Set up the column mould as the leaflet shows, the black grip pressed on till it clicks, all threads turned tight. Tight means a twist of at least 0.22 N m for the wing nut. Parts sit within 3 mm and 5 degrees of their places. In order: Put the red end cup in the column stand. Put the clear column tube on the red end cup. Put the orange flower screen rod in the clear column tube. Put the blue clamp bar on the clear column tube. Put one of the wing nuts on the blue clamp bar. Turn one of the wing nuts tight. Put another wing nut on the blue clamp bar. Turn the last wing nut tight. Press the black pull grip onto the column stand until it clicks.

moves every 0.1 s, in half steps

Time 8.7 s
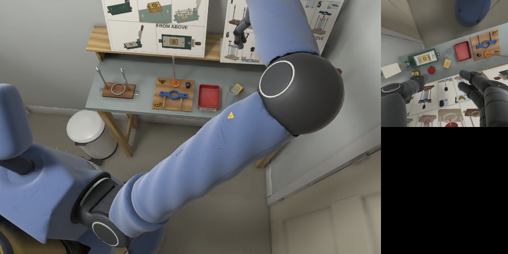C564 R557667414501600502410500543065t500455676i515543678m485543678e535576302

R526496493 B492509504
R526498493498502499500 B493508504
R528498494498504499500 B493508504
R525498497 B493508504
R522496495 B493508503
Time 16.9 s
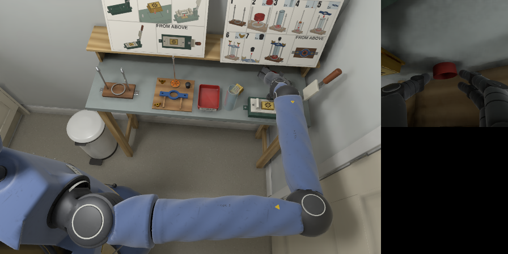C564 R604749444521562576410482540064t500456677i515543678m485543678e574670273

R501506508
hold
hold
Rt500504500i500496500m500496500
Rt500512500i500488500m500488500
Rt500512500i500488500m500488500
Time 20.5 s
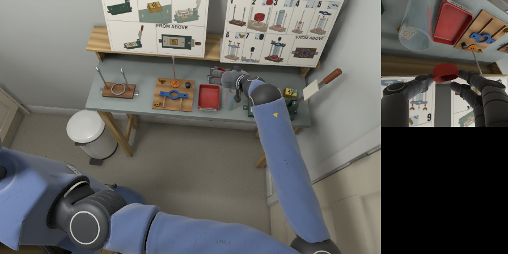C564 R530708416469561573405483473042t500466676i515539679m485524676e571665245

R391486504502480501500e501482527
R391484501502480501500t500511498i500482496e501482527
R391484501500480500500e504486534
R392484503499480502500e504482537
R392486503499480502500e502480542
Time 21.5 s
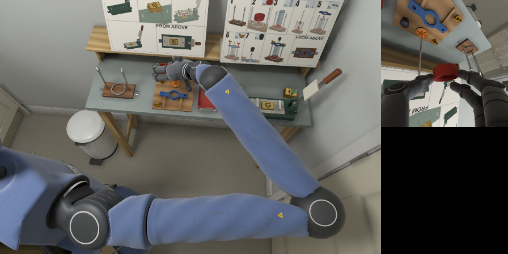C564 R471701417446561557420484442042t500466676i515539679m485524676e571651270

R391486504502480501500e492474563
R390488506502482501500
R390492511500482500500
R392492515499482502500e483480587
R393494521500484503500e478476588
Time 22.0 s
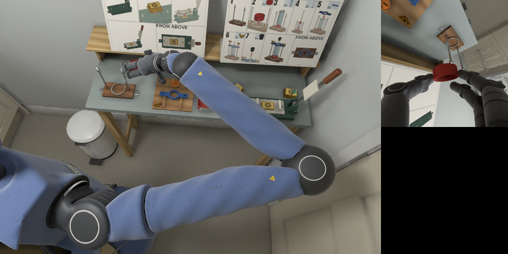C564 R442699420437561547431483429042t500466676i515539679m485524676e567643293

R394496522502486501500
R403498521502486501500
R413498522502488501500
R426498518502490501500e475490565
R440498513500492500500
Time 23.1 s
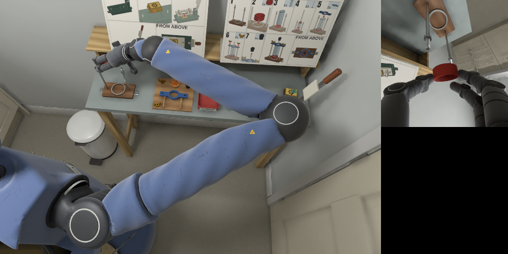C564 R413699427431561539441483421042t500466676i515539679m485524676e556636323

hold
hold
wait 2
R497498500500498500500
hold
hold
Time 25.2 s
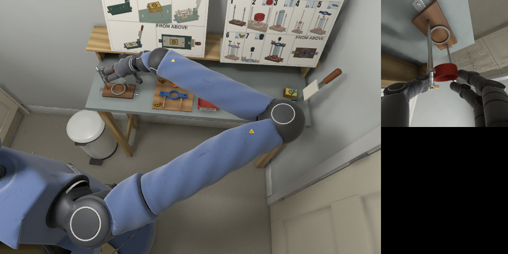C564 R415718427430561536442480421042t500466676i515539679m485524676e558646326

R498572499e508548512
R497572500e504544514
R498568499
R498558499
R498550499
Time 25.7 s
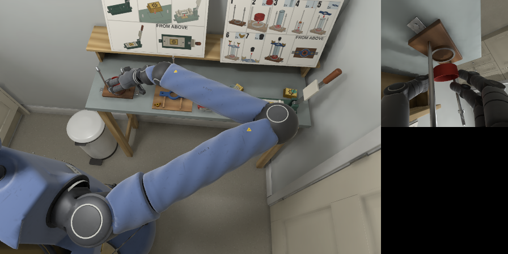C564 R415737427430561536442480421042t500466676i515539679m485524676e559657330

R498538499
R497524497
R497512497
Rt500510498i500481495
hold
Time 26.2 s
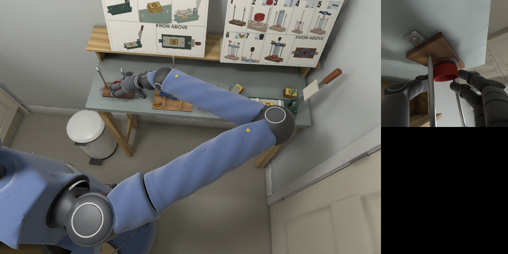C564 R415743427430561536442481421042t500466676i515538679m485524676e559662332

hold
hold
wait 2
R497500500
R493502502
R493504502
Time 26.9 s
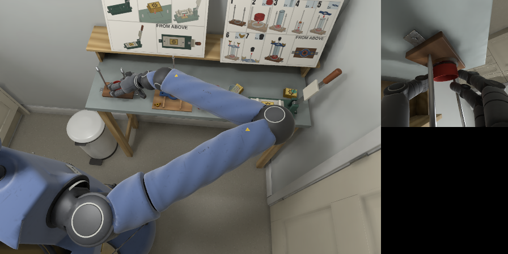C564 R415744427430561536442481421042t500465677i515538678m485524676e559662332

R494506501e497498503
R496506499e499500502
R496506499
R497508500
R497508500
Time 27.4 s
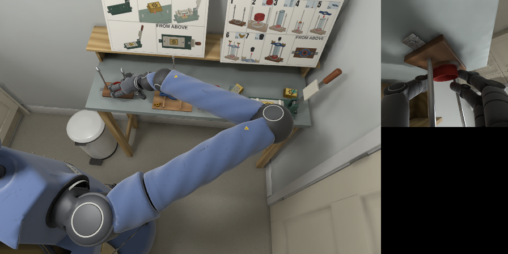C564 R414746427430561536442481421042t500465677i515538678m485524676e558663333

R498506499
hold
hold
R498500499498500499500t500509498i500487497
Rt500503499i500495499
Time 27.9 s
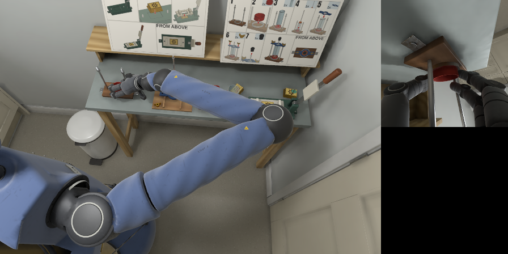C564 R414747427430561536442481421043t500465677i515538678m485524676e558663333

Rt500499500i500501500m500501500
Rt500498500i500502500m500502500
Rt500496500i500503500m500504500
R496500499t500495500i500504500m500505500
Rt500491500i500507500m500515501
Rt500492500i500504500m500514502
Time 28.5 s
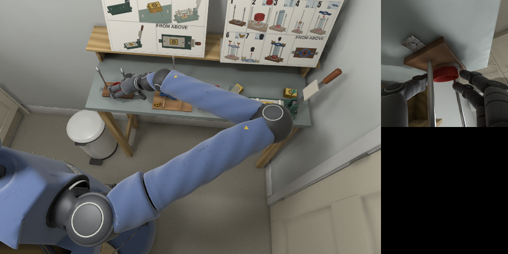C564 R414747427430562536442481421059t500458677i515545678m485533677e558663334

Ri500500499m500512502
Rt500499500i500497500
Rt500501500
hold
Rm500501500
Rt500501500
R498498499
R501496498
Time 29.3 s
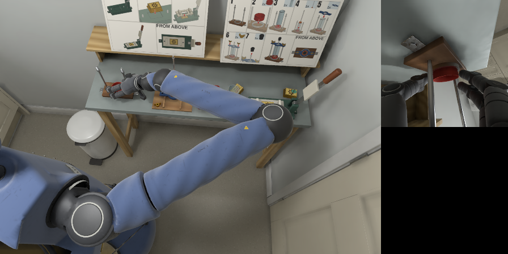C564 R414747427430562536442480421064t500456677i515543678m485542678e558663334

R512484494
R526472490
R543458486
R554448482e527476429
R559444481e522470425
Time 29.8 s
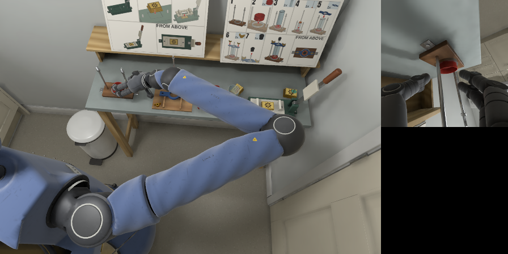C564 R425737424430562537442481421064t500456677i515543678m485542678e563659322

R559444481t500501500
R561448482498498499500
R567452485497498495500
R580464487493498489500e508466442
R593476488488498483500e503460451
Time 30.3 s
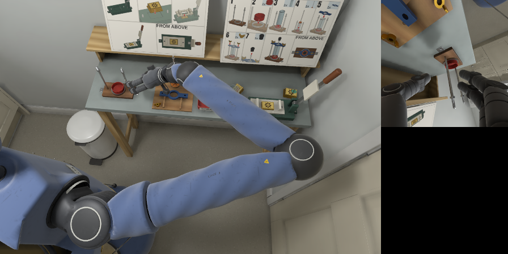C564 R443726420432565535442481421063t500456677i515543678m485542678e567652304

R598484487485496480500e497458462
R600486488486496479500e494458469
R601486489486496476500e492456478
R601484489486496476500e489454486
R601486489486496476500e486452491
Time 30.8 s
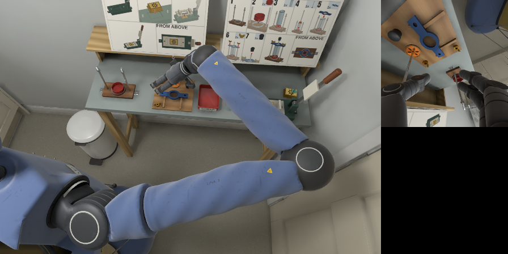C564 R474723416446581524441483421063t500456677i515543678m485542678e566641295

R601486489487496474500e484450497
R600486488487494474500e482450503
R600486488487494474500e479450506
R601486489489494473500e477450510
R603486488489494473500e476450514
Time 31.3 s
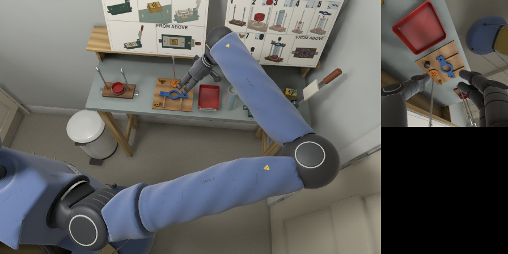C564 R502720413463592513442488420063t500456677i515543678m485542678e561628294

R601486487489494473500e476450514
R600486488490494471500e474452520
R600486488490494471500e474456520
R597486489491492472500e475460521
R591486489492492475500e476464520
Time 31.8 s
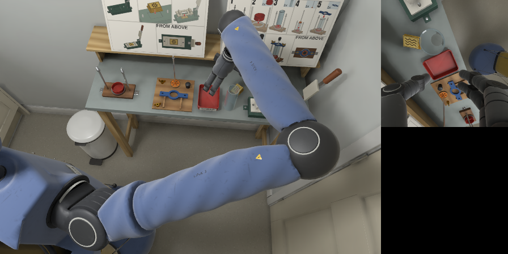C564 R529717409483598505445495417063t500456677i515543678m485542678e556617296

R581488489493494477500
R568490493494496479500
R555490493495496483500
R539492496496496486500
R527494496497496487500
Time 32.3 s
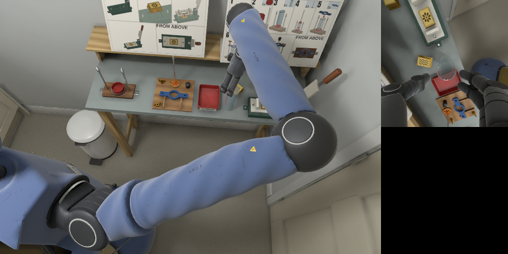C564 R546715407496600501448499415063t500456677i515543678m485542678e552612298

R514496499
hold
hold
hold
R498496499
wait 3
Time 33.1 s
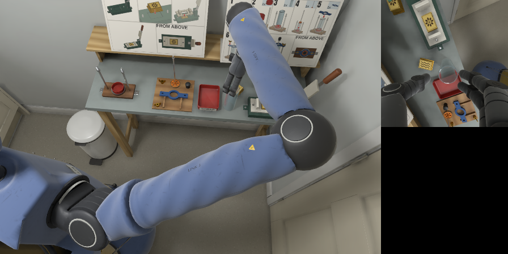C564 R547715407498600500448500415063t500456677i515543678m485542678e551611299

R495510493
R494524488
R496532489e510516498
R497534495
R496532499
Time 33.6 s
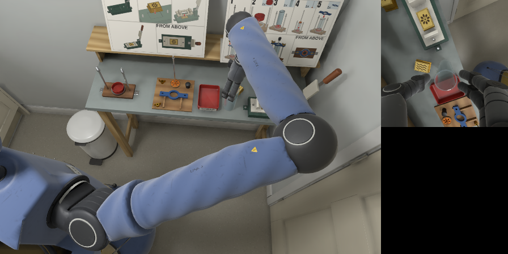C564 R547722405498600500448499415063t500456677i515543678m485542678e553614298

R497528500
R497514500
hold
hold
Rt500504500i500496500m500496500
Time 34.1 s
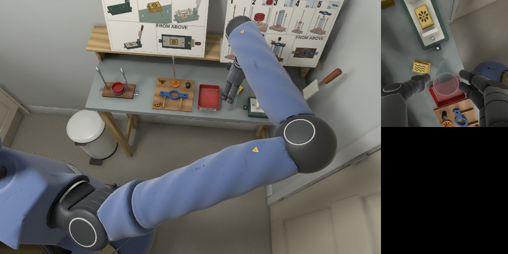C564 R547726405498600500448499415063t500456677i515542678m485542678e554616298

Rt500512500i500488500m500488500
Rt500512500i500488500m500488500
Rt500503500i500498500m500498500
Rt500505498i500496499m500496499
Rt500510497i500493498m500493498
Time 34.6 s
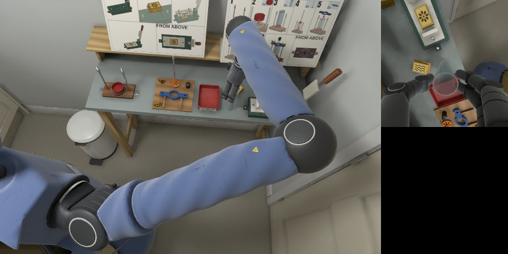C564 R547726406498600500448499415046t500465677i515534678m485534678e554616298

Rt500512497i500490498m500490498
hold
Rt500511497i500491498m500490498
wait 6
R497476500
R497458500
R493448499
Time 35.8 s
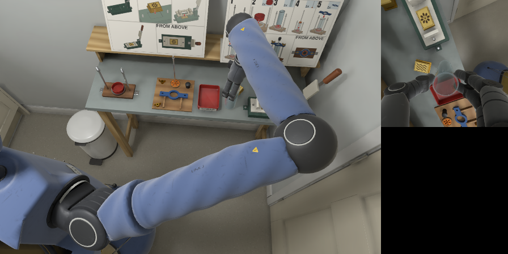C564 R547723406498600501448500415043t500467676i515533678m485532678e554614298

R487450500e486476501
R470462502
R448474504
R424484505
R406486508
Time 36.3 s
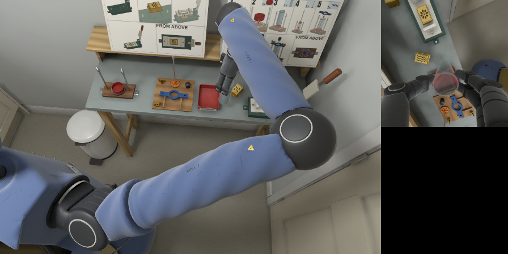C564 R536714406499600501448500415043t500467676i515533678m485532678e550609299

R394486510e484486526
R390484509e482484529
R390484509e482484529
R393486508500500503500e482488532
R393486508e481488533
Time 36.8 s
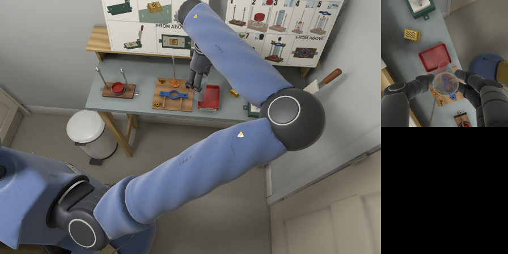C564 R511711409499600500448500415042t500467676i515533678m485532678e544604307

R390486509e478488539
R390486509e474486541
R390486509e473486543
R391482507e472486541
R390482506500500503500e469486542
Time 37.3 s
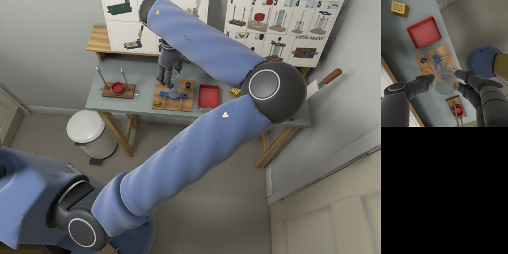C564 R479707411499600500448500415042t500467676i515533678m485532678e535598319

R391480504e466484542
R391480504e462484544
R391478504e460484543
R392478503e458484543
R392476503e456484544
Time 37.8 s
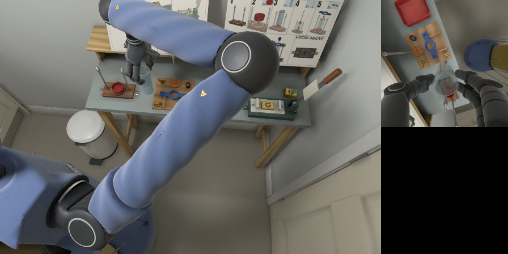C564 R453703412499600500448500415042t500467676i515533678m485532678e523592331

R392478503e453486545
R394482504e452488546
R396488508e448490548
R408502518e452500553
R425518529502500501500e458512558
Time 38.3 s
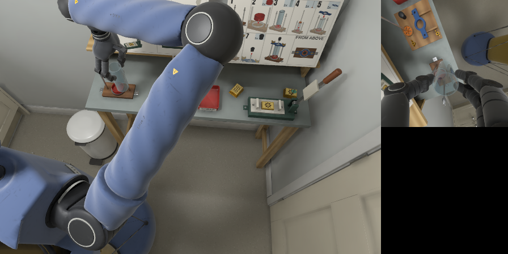C564 R423700414499600500448499415042t500467676i515533678m485532678e507588345

R443534541e466522560
R459546544e472530557
R476548542e481532549
R487542536e490528538
R491530526e496522527
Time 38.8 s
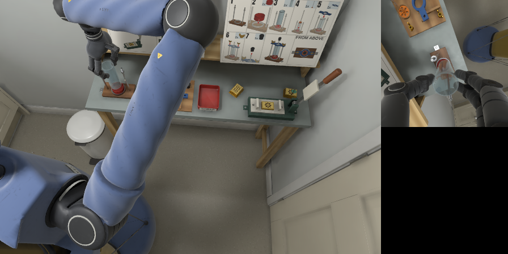C564 R414710425499600500448499415042t500467676i515533678m485532678e498594359

R495520516e498518519
R495510509e501512511
Re503506505
hold
hold
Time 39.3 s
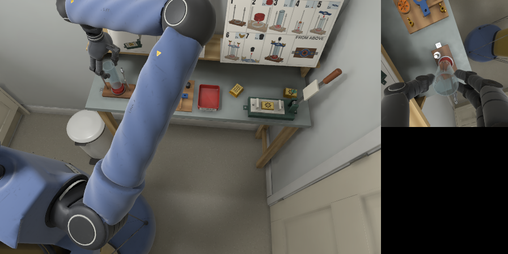C564 R413714428498600501448500415042t500467676i515533678m485532678e497596362

hold
hold
R497498500
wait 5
R498498499
hold
hold
hold
R497500497
R499504494
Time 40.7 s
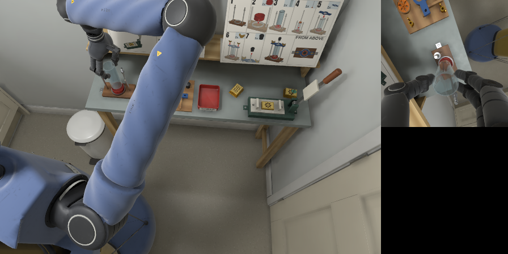C564 R413715428498600501448500415042t500467676i515533678m485532678e498596362

R501506493
R501506493
R499506494
R498508496
R498508496
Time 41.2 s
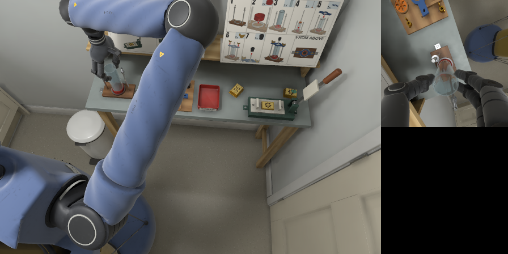C564 R414717427498600501448500415042t500467676i515533678m485532678e499597362

R497508497
R497508497
R497510500
R497510500
R497508497
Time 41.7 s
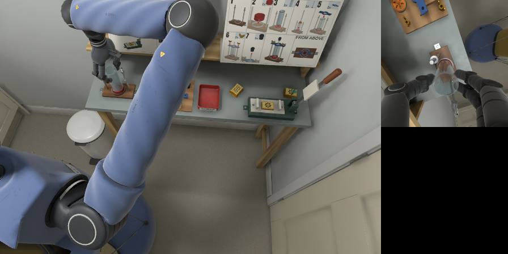C564 R414720427498600501448500415042t500467676i515533678m485532678e499599364

R497508497
R498508499
R497506500
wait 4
R497502497
R497500497t500508498i500493498m500493498
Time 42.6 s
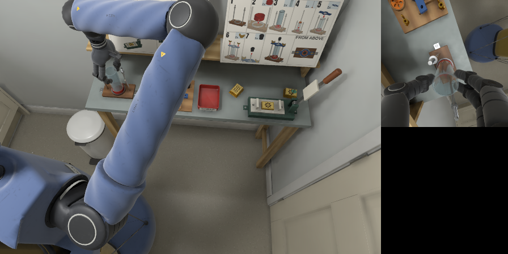C564 R414722427498600501448500415043t500467676i515532678m485532678e499600364

Rt500503500i500498500m500498500
Rt500499500i500501500m500501500
Rt500498500i500502500m500502500
Rt500497500i500504500m500504500
Rt500496500i500505500m500505500
Rt500492500i500507500m500507500
Ri500506500m500506500
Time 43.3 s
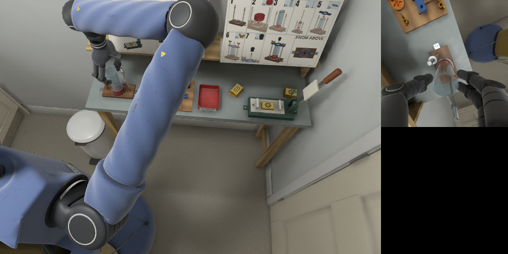C564 R414722426498600501448500415054t500461676i515538678m485538678e499600364

R497496500
hold
hold
hold
R498480499e498490490
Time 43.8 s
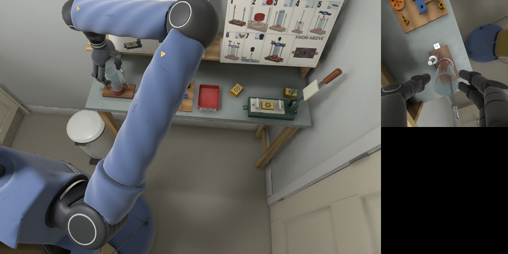C564 R414722427498600501448500415062t500457676i515542678m485542678e499600364

R498458499500502500500t500504500i500496500m500496500e497478482
R503442500t500512500i500489500m500488500e499474476
R509438502497506500500i500489500e503476474
R526444506497512500500t500512500i500488500m500488500
R547452512496518499500t500510500i500489500m500490500
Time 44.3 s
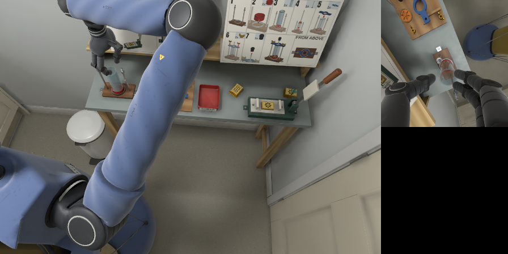C564 R418707428498600500442499418036t500470676i515529678m485529678e500594357

R570462516494524501500t500507498i500495499m500495499
R586470518494528501500t500502500i500498500m500498500
R597480520496530499500t500504499i500497499m500496499e535502472
R599484521496530499500t500514496i500489497m500489497
R599488521496530499500t500500501i500500501m500499500e521492471
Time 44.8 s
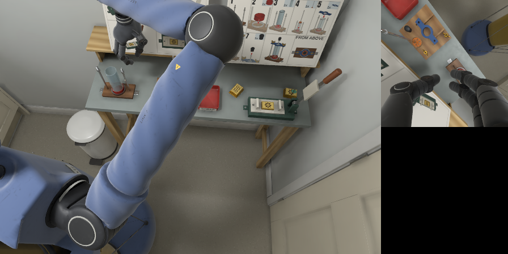C564 R444701433496600496423494437015t500482674i515520676m485519676e510594349

R599490521496528499500t500508498i500494499m500494499e510482469
R599488521497528497500t500493503i500503502m500504502e513492474
R597488520497528497500i500502501e521506484
R591490518497526500500e523512488
R581492514497522500500
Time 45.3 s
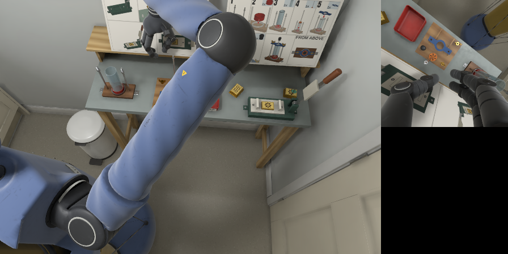C564 R470699439493600493409491459023t500476677i515522678m485522678e515593342

R566496507498518499500
R553496502498514499500
R537498499498508499500
R524500496500504497500
R509500495
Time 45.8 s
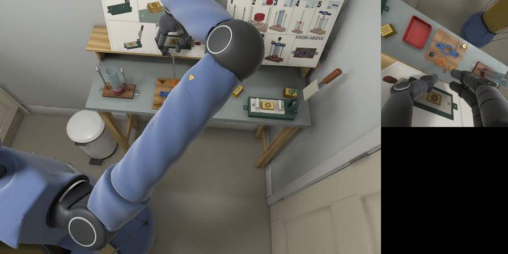C564 R482699439493599493406491467023t500476677i515522678m485522678e519595340

R503498497
hold
hold
R497498497
hold
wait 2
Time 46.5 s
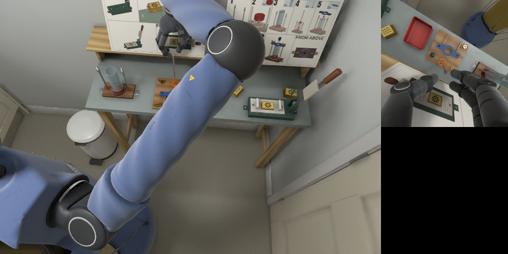C564 R482699439493600493406491467023t500476677i515522678m485522678e519595339

R494510498
R493524497
R495532496
R497532497e512518507
R496530499e512516507
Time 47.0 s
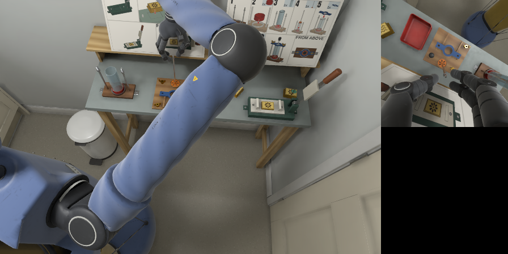C564 R482706438493600493406491467023t500476677i515522678m485522678e521598341

R496526499e511516509
R498514499e509514505
Re506508502
hold
Rt500504500i500496500m500496500
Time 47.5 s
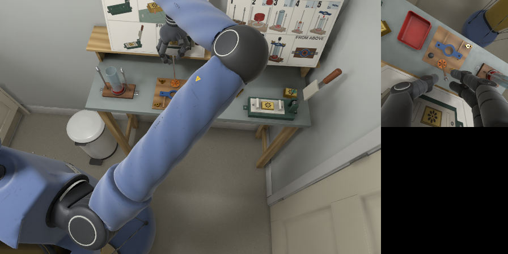C564 R482709438493600493406491467023t500476677i515522678m485522678e523599341

Rt500505500
Rt500505500i500495500m500496500
Rt500505500i500495500m500496500
Rt500505500i500495500m500496500
Rt500505500i500495500m500496500
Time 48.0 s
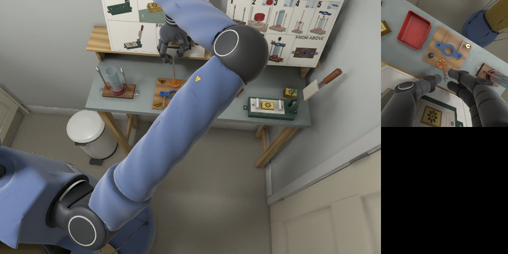C564 R482709438493600493406491467010t500483677i515516678m485517678e523599341

Rt500505500i500495500m500495500
Rt500505500i500495500m500495500
Rt500505500i500495500m500495500
Rt500504500i500495500m500495500
Rt500501500i500500499m500495500
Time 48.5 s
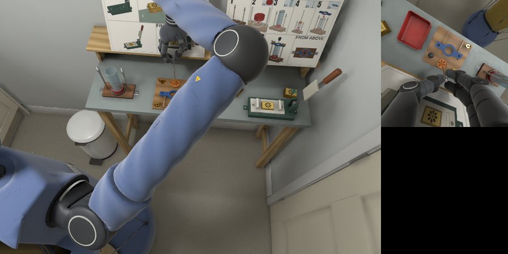C564 R482709438493600493406491467000t500490677i515510679m485510678e523599341

Rt500503498i500498498m500499499
Rt500506497i500495497m500498498
Rt500507497i500493498m500498498
Ri500493498
hold
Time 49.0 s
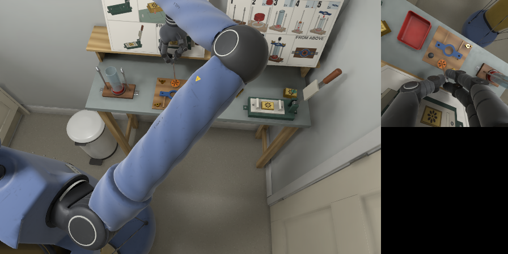C564 R482709438493600493406491467000t500492676i515510678m485507676e523599341

Ri500493497m500498499
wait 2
R496480499
R493462499
R483450499
R470448499e478478498
